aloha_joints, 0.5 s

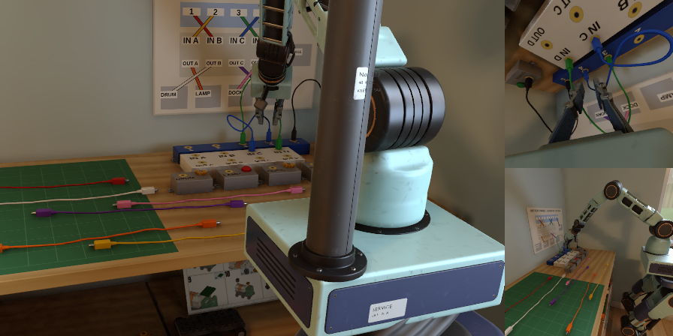R joints -8 50 -24 88 36 6 -12, 755 -156 115, 61 -27 -74, 40 92 0, 24. Torso joints 350. Base. Camera -597 453 501, 87 -37 -34, -37 -93 6
[-0.131, 0.864, -0.412, 1.532, 0.625, 0.103, -0.217, 0.17, 0.350, 0.000, 0.000, 0.000]

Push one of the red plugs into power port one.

[0.237, 0.724, 0.044, 1.593, 0.456, 0.161, -0.581, 0.33, 0.350, 0.000, 0.000, 0.000]
